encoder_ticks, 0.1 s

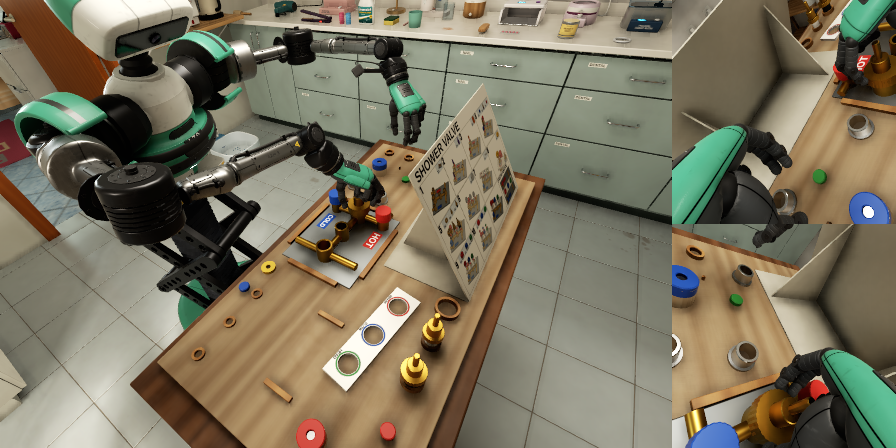R joints 104 24 -102 100 59 -58 62, 537 50 77, 0 0 -100, 90 44 1, 53, tips 12 11 124, 25 79 125, 6 80 125, -10 43 56, -22 42 51. L joints 95 62 -80 87 101 -61 -24, 596 272 144, 0 0 -100, -70 71 0, 47, tips 15 -15 124, 23 -77 125, 6 -78 125, -10 -40 66, -21 -39 59. Torso joints 205. Base. Camera 738 -545 604, -30 66 -69, 94 34 -8
3226,2323,892,3185,2715,1391,2752,53,12,11,124,25,79,125,6,80,125,-10,43,56,-22,42,51,3126,2751,1140,3033,3202,1354,1772,47,15,-15,124,23,-77,125,6,-78,125,-10,-40,66,-21,-39,59,205,0,0,2048

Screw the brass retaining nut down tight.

3264,2331,923,3193,2768,1358,2726,62,13,8,124,24,83,125,6,84,125,-10,42,58,-22,41,53,3125,2751,1140,3033,3202,1355,1772,47,16,-15,124,23,-77,125,6,-78,125,-10,-40,66,-21,-39,59,205,0,0,2048
